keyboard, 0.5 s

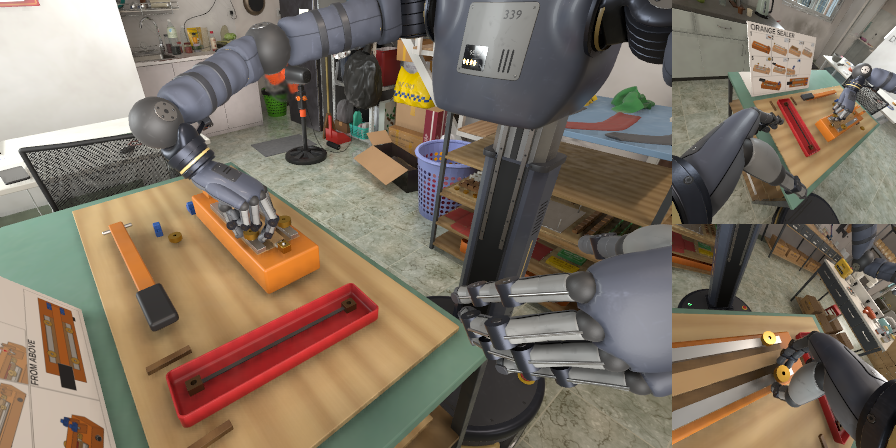R -158 346 521, 1 100 0, 99 -1 -14, 29, tips 15 24 124, 23 68 125, 6 69 125, -10 40 66, -22 39 60. L 147 186 213, -19 57 80, 92 -18 34, 96, tips 15 12 123, 21 -106 124, 4 -106 125, -13 -107 122, -28 -104 102. Base. Camera 441, -2 54 84, 100 3 0

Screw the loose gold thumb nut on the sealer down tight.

R> r1 q20
